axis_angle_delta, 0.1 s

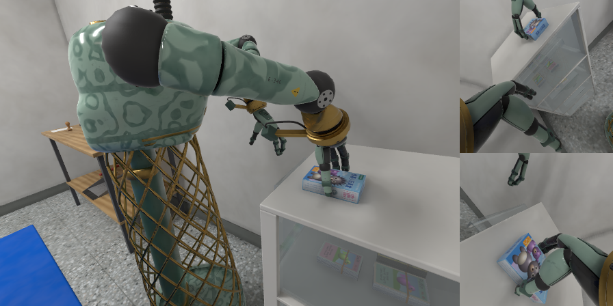R 361 -326 233, 12 -13 -98, 71 71 0, 68, tips 13 -1 105, 18 79 105, 3 79 105. L 298 -53 214, -12 12 -98, -69 70 17, 81, tips 13 10 103, 18 -89 104, 3 -90 105. Camera 139 -664 446, 7 93 -36, 99 -11 -9

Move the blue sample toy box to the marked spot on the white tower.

right position: 0.0 0.0 0.0; gripper: 8.0; thumb: 0.0 -0.8 -0.1; index: 0.0 0.5 0.0; middle: 0.0 0.9 0.0
left position: 0.0 0.0 0.0; rotation: 0.98 -0.18 0.03 0.1; thumb: 0.0 0.0 0.0; middle: 0.0 0.0 0.0
